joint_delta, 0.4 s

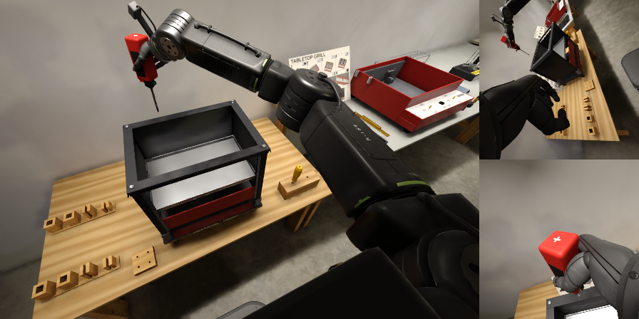R joints 88 17 -72 63 59 -47 99, 743 7 624, 30 80 -52, 90 -41 -11, 23, tips 2 20 102, 19 53 103, 5 57 105, -11 70 102, -25 65 91. L joints 48 119 -66 102 148 -61 -98, 314 511 490, 17 5 -98, -46 89 -3, 8, tips 14 -25 90, 14 -55 92, 5 -37 62, -8 -33 55, -18 -33 50. Torso joints 830. Base. Head -23 49. Camera 126 -30 857, 60 -26 -75, -40 -92 0

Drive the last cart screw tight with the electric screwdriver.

R489626523547521479461484t512541480i497479492m500490497r501494499l502497500 L500500499499500500499501t500500500i500500500m500500500r500500500l500500500 B500500500
